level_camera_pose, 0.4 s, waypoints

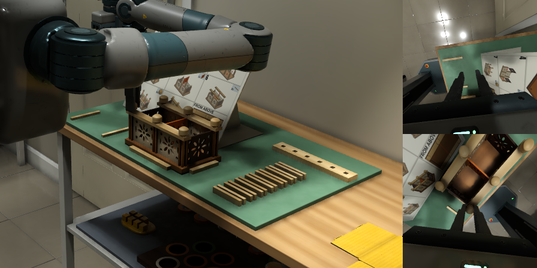R -154 618 1682, 0 100 0, -29 0 -96, 24. L -228 582 1901, 0 100 0, 74 0 67, 36. Camera 747, 2 38 92, 100 -5 0
R461655671500600500471500404024 L443646725500600500574500567036

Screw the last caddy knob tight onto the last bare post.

R462655671500600500473500404039
